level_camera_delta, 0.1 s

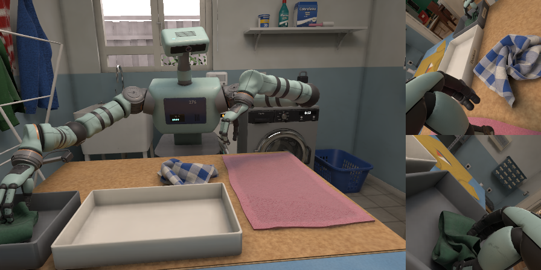R -421 304 493, 1 95 -31, 3 -31 -95, 36, tips 13 15 105, 18 64 105, 3 63 105. L 83 218 773, 0 100 0, 66 0 75, 35, tips 13 -16 104, 18 -63 105, 4 -63 105. Base. Camera 1161, -1 25 97, 100 2 0

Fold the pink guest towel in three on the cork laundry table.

R499499501501500501501t500500500i499500501m500500500 L500501500500498500501t500500500i500500500m500500500 B500500500
